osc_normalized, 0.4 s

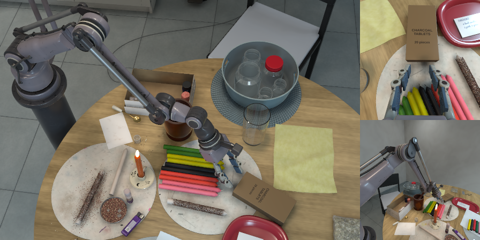R 627 -179 28, 48 -26 -84, -46 -89 1, 46. Camera 608 -759 1219, -12 53 -84, 99 15 -4

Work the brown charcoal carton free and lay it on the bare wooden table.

[0.073, -0.105, 0.003, -0.002, 0.000, 0.043, 0.13]
